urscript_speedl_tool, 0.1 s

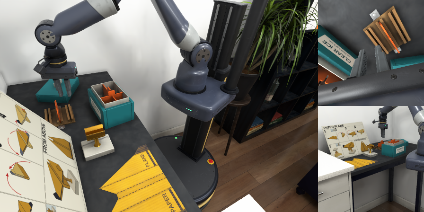R -333 409 609, 0 100 0, -99 0 -15, 19. Base. Camera 541, 5 59 81, 100 -8 0

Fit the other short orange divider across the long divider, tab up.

speedl(in_tool([-0.013, 0.136, 0.060, -0.01, 0.00, -0.93]), a=5)
rq_move(211)
set_base([0.000, 0.000, 0.00])
